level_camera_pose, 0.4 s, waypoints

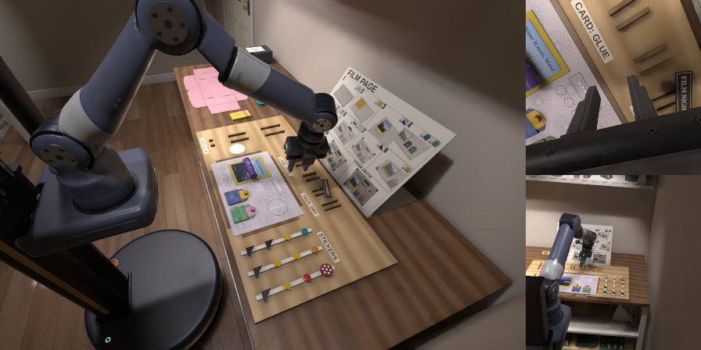R 114 509 531, -9 97 22, 99 6 14, 36. Base. Camera 594, 1 72 70, 100 -1 0
R529627383491597522599506514036 B500500500

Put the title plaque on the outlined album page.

R553626375500600500600500499036
